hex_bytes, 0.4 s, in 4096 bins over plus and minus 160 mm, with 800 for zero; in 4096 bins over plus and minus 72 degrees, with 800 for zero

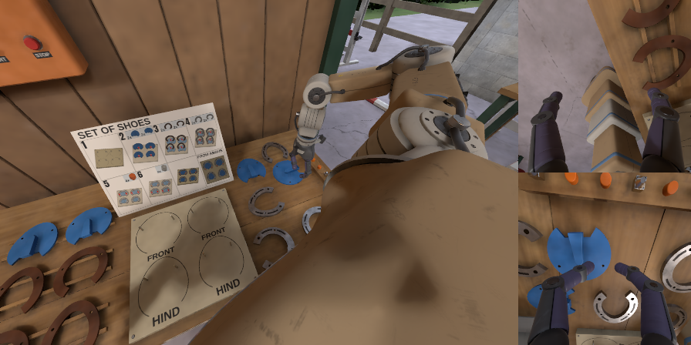R 150 536 462, 0 100 -1, 44 -1 -90, 30, tips 0 -24 146, 0 23 146. L -421 502 -139, 0 100 0, -2 0 100, 126, tips 0 75 146, 0 -74 147. Base. Head -51 50. Camera 600, 0 76 65, 100 0 0

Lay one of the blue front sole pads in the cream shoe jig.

7DB5C581F8088077C7C1D8008008008008008007FE7FF8028008008000008008008008008008007FF8007FF800800
